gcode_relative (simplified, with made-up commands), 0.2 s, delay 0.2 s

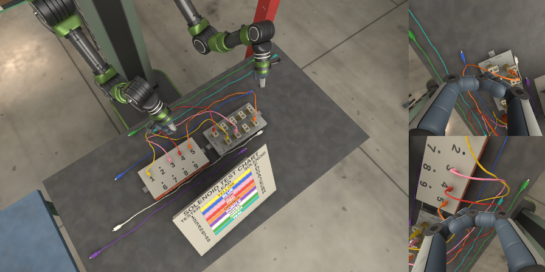R 601 -121 992, 5 -7 -100, -85 -52 -1, 0, tips 0 -19 145, 12 -21 98, -12 18 147. L 653 335 1010, 5 11 -99, 87 -49 -1, 1, tips 0 19 146, 12 22 98, -12 -18 147. Base. Camera 1035 -244 1979, -30 23 -93, 58 81 1

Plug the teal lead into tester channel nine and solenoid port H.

T1 G91 G1 X-16.7 Y12.7 Z-14.9 A-7.8 B-0.2 C-0.3 S0.0
T2 G91 G1 X-21.6 Y36.2 Z-12.1 A7.1 B-0.1 C0.8 S0.1
